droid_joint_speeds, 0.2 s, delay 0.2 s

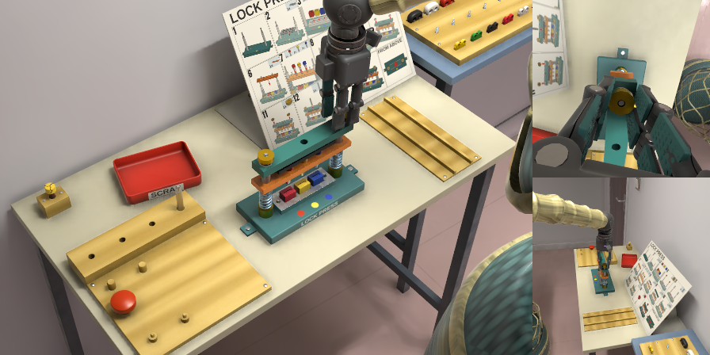R joints 133 45 41 111 114 67 148, 694 -264 179, 0 0 -100, -98 19 1, 27. Torso joints 577. Base. Camera -97 509 1117, 56 -43 -71, -61 -79 0

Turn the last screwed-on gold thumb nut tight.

[0.00, 0.02, 0.00, 0.01, -0.01, -0.02, 0.00, 0.63, 0.000, 0.000, 0.000, 0.00]
